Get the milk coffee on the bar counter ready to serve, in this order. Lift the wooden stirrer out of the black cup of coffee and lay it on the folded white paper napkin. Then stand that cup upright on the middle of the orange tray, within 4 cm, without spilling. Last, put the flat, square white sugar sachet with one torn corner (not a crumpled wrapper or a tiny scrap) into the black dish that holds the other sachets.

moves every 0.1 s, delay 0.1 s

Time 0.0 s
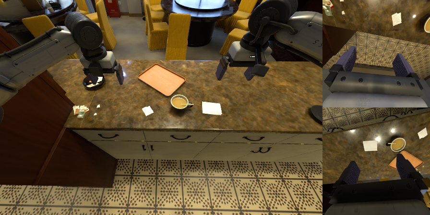C556 R565572334500600500400500501094e616540271 L449583339500600500600500499094e393552281

hold
B504500500
B514500500
B527500500
B540499500
B550499500
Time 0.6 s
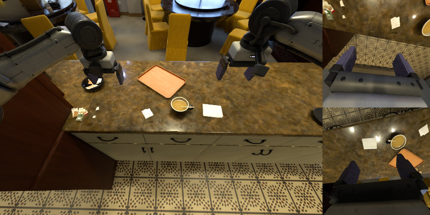C556 R565574335500600500400500502094e615541270 L448585342500600500600500498094e392553283

B557500500
B562500501
B562499501
B560499500
B554499500
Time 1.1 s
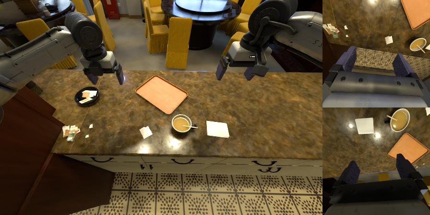C555 R565574340500600500400500501094e615542274 L448585346500600500600500499094e392554285

B545499500
B534500500
B522500500
hold
hold
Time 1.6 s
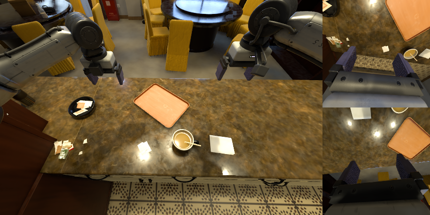C556 R562575332500600500400500501094e613543269 L445585337500600500600500499094e390555279

hold
hold
hold
hold
hold
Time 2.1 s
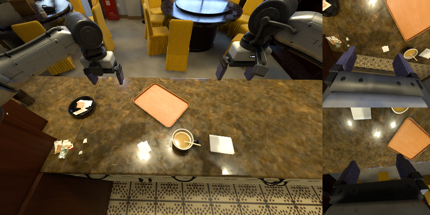C556 R562575332500600500400500501094e613542269 L445585337500600500600500499094e389555279

R497505497501505499460
R493511493502511497460
R490516489502515495460
R489517488503517495500
R489517488503518495460
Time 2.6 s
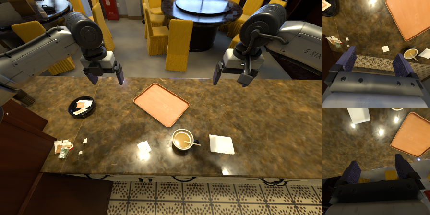C556 R559580328506600502402505518084e613543269 L445585337500600500600500499094e389555279

R489518487503518495460
R488518487503518495460
R488518487503518495464
R489518488503518495500e492497505
R489518487503519495500
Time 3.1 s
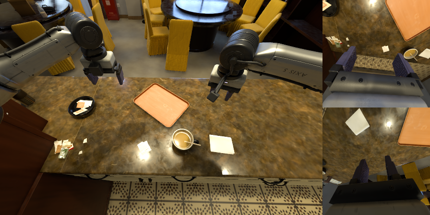C556 R553590321517599505414512550039e611543270 L445585337500600500600500499094e389555279

R489518487503518495500
R489518487503518495500
R488518487503518495500
R488518487503518495500
R489518487503519495500
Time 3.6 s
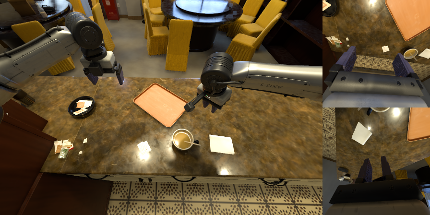C556 R547600314527596503438515577026e606543274 L445585337500600500600500499094e389555279

R489517487503519495500
R488517487503518495500e485500509
R488518487503518495500e483502510
R488518486503518495500e483503510
R488518486503518495500
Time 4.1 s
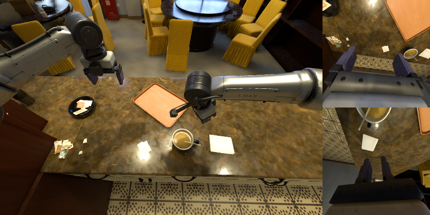C556 R540610307537593497470515594026e598544280 L445585337500600500600500499094e390555279

R489517487503518495500
R490518487503518495500
R490518487503518495500
R491518487503518495500
R493519488503518495500
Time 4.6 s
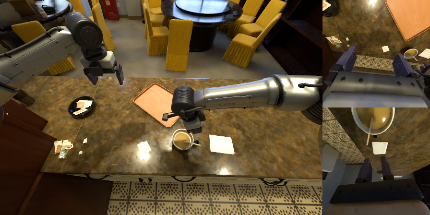C556 R535619300544589489504510599026e589548285 L445586337500600500600500499094e389555279

R496519489503518495500
R501519489503518495500
R506520491503518495500
R508518493503516496500e501506501
R507515495503513497500
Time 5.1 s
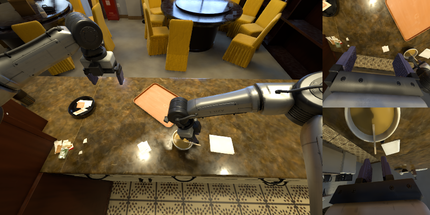C556 R535630294546586479538503593026e585554288 L445586337500600500600500499094e389555279

R504508497502507498500
hold
hold
hold
R503506498
R507513497500501500500
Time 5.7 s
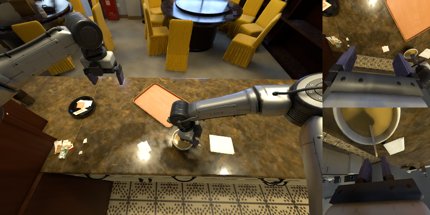C556 R536633293547585476546500589026e585555288 L445586337500600500600500499094e389555279

R510518495
R510520494500501500500
R509519494500501500500
R507515496
R504508498
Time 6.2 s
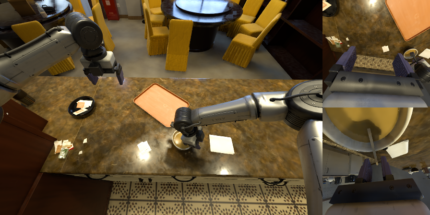C556 R541642291546585475547500588026e588560288 L445586337500600500600500499094e389555279

R502503500
hold
R500500500500500500474
hold
hold
hold
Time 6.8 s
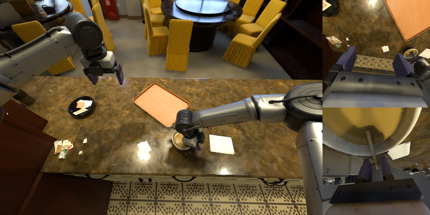C556 R542644290546585476547500588026e589562287 L445586337500600500600500499094e389555279

hold
hold
hold
hold
R500499500
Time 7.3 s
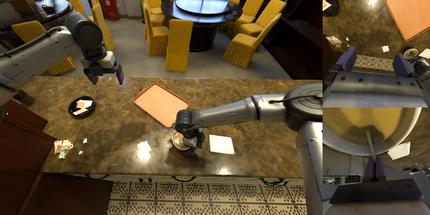C556 R542644290546585476547500588004e589561287 L445586337500600500600500499094e389555279

R502495499
R504490498
R507481496
R509474495
R512471494
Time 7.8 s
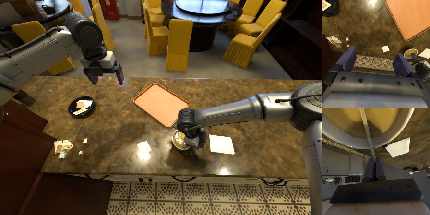C556 R544639289546585476547500588004e591558286 L445586337500600500600500499094e389555279

R514471493
R511478494
R507487496
R502494498
hold
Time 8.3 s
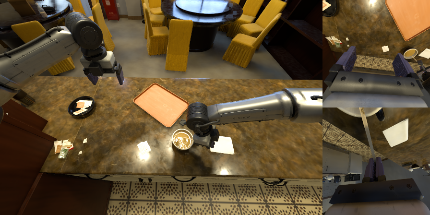C556 R549627286546585476547500588004e599551281 L445586337500600500600500499094e389555279

R500500500
hold
hold
R506502500501501501500e506498496
R514505500502502503500e515499491
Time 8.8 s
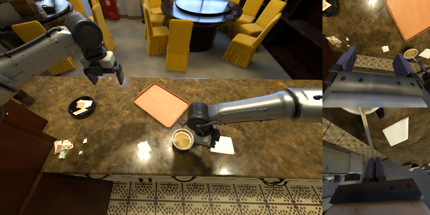C556 R549626286546585476547500588004e599550281 L445586337500600500600500499094e389555279

R526509500504504506500
R536513501505505508500
R542516501506506509500
R543517500507506509500e553523458
R543517500508506510500e550525453
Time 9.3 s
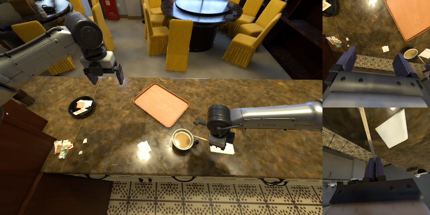C556 R565632286534592479554499584004e617553269 L445585337500600500600500499094e389555279

R543518501508507510500
R539522501508507510500e536522453
R534527501508506510500e528527457
R522534501507506509500
R511538501507506509500
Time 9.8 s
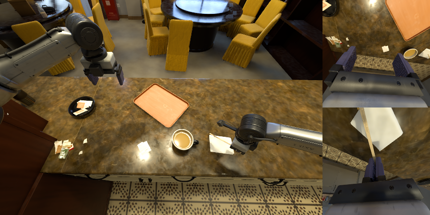C556 R586644287514599490564499577004e639567244 L445586337500600500600500499094e389555279

R503535502506505507500
R500530501504503505500
R499521500
R499514500500500501518
R499508500500500500500
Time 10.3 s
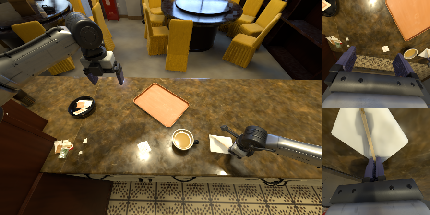C556 R589660287503600498570500572004e641575240 L445586337500600500600500499094e389555279

hold
hold
hold
hold
hold
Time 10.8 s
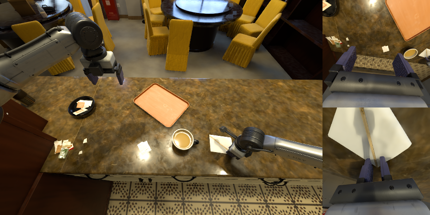C556 R589662287503600498570500572022e640575241 L445586337500600500600500499094e389555279

hold
R500491500
R498481501500498500500
R491468503500492500500
R481460504500486501514e498484505 Le500501500
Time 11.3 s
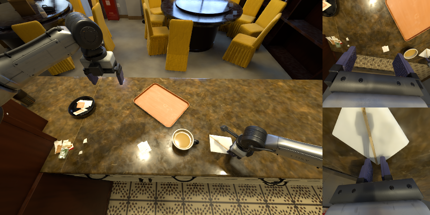C556 R588658287503600498569500572022e641574240 L445586337500600500600500499094e389555279

R469462507501483501500e491482517
R460470509501482501500
R453479510500482501500
R449486511500482501500
R447490511500482501500
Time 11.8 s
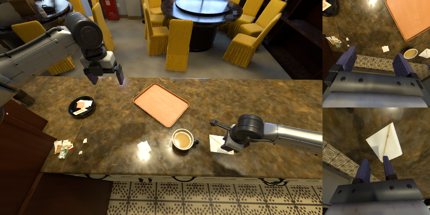C556 R571641291501600499544500590036e635567250 L445586337500600500600500499094e389555279

R448493511500483501500e465493541
R454501510500485501500e466496536
R463509508500488501500e470502529
R479515504500493501500
R494517501
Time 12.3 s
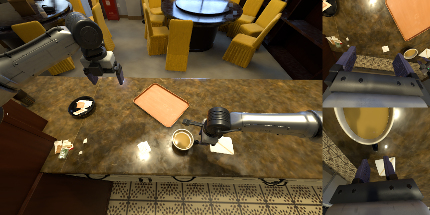C556 R545640296500600500516500599036e617565271 L445585337500600500600500499094e390555279

R501512500
hold
hold
hold
R500504500
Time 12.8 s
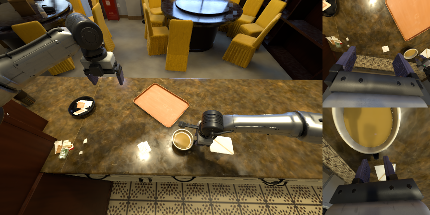C556 R544645297500600500514500599036e616568273 L445586337500600500600500499094e389555279

R500509500
R500517500
R500522500
R500526500500499500500
R500525500
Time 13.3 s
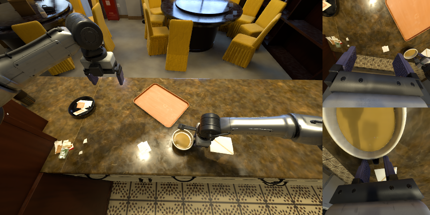C556 R544652297500600500514500599036e615572274 L445586337500600500600500499094e389555279

R500519500
R499512500
hold
R500502500
R501500500500500500464
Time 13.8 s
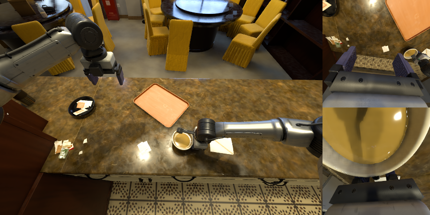C556 R543660297500600500514500599036e613577275 L445586337500600500600500499094e389555279

hold
hold
hold
hold
hold
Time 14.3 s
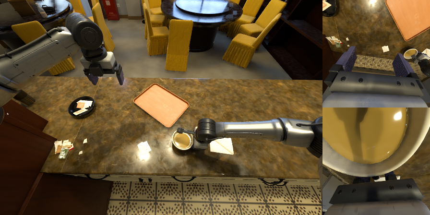C556 R544660297500600500514500599028e613577274 L445586337500600500600500499094e389555279

hold
hold
hold
hold
R500499500
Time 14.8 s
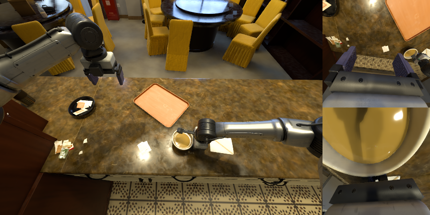C556 R544660297500600500513500599009e613577274 L445586337500600500600500499094e389555279

R500496500
R500492500e499492501
R499486501
R499481501
R500482501
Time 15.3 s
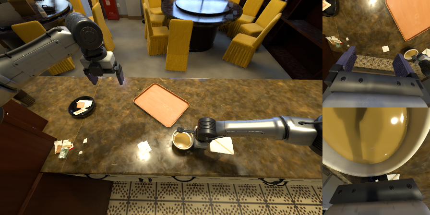C556 R544657297501600500513500599009e613574275 L445586337500600500600500499094e389555279

R500487500
R500493500
hold
hold
hold
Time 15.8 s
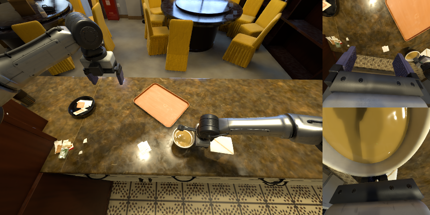C556 R544652297501600500513500599009e614572274 L445586337500600500600500499094e389555279

R499498501501500502500
hold
R499498502
R497498506500501501500
R493496513500503501500
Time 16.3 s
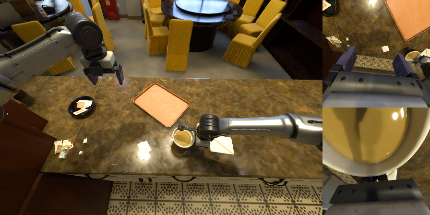C556 R543652297500600500514500599009e614572274 L445586337500600500600500499094e389555279

R489494520500505501500
R485492529500506502500
R481492537500507502500
R478493541501508501500
R477494542501509501500e469500518
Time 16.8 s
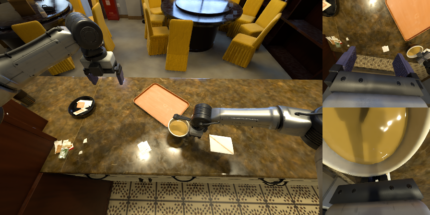C556 R537650310500600499523501597009e606572280 L445586337500600500600500499094e389555279

R477496542501509501500
R478497543501508501500
R478499543501508501500
R477500544501509502500
R477500543501509502500
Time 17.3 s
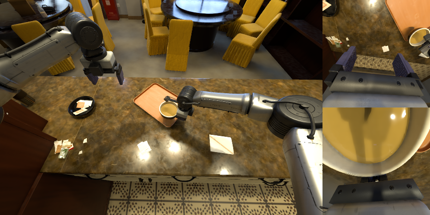C556 R525648333500600499539500592009e587574289 L445586337500600500600500499094e389555279

R477500543501508501500
R479503540502508501500
R482509535502507501500
R488515524501504501500
R494519511501502501500
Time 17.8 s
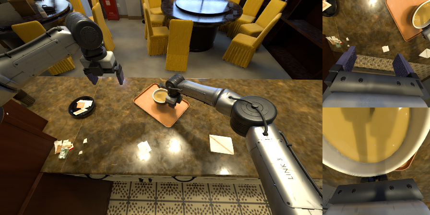C556 R514651354499600499553501585009e563582293 L445586337500600500600500499094e390555279

R500518504
R501513501
R500507501501500499527
hold
hold
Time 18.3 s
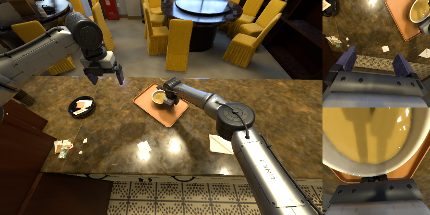C556 R512659357500600500554500584009e556588293 L445586337500600500600500499094e389555279

R501501500
hold
hold
hold
hold
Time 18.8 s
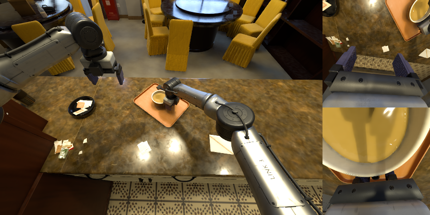C556 R512659357500600500554500584036e556588292 L445586337500600500600500499094e389555279

hold
hold
R500493500 L503505496500499500482
R500483500 L507512490500497500500
R500470500 L512521483500494500500
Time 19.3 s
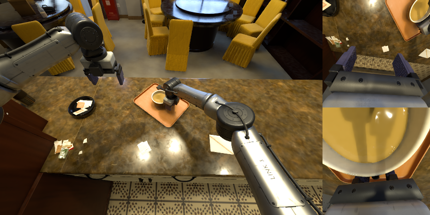C556 R512658357500600500554500584036e556587293 L446586336500600500600500500094e389555279

R501459499500500500540 L516529477500491500500
R505455493500500500540 L519534472500490500500
R511456486500500500540 L520535471500490500500
R516461479499500500540e537468496 L520535471500490499500e498513500
R518468475499500500540 L519535471499490499500e500511501
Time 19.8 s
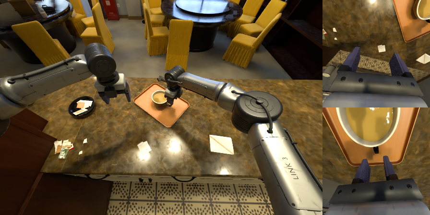C556 R514638354500600501554499584037e567574293 L454602323500600501599500515076e387562278

R516478479499500500540 L519535471499490500500
R511487486499500500539 L520536470500491500500
R505494493 L520535470500491500500
L520535471500490500500
R500500500 L520535472500490500500
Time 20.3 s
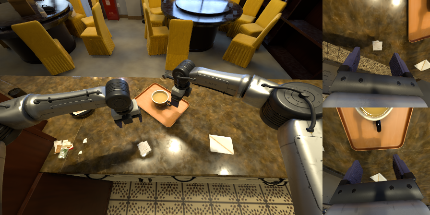C556 R521626345500600500554500584082e580564291 L465621308500600500594500533076e388570280

L518535473500491499500
L515536477499492499500
L512537482499494500500
L508537489500496500500e508520502
L504534495e504516500
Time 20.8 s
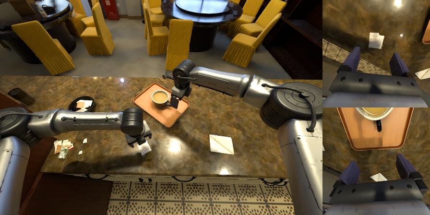C556 R521626345500600500554500584094e580564291 L474640294500600500588500548076e394582283

L500527499
L499519500
L500510500
hold
hold
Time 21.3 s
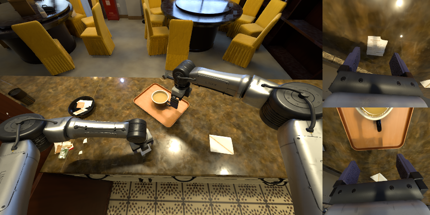C556 R521627345500600500554500584094e580565291 L475654293500600500587500549076e396589282

hold
L500507500
L501514500
L501520500
L501522500500501500500
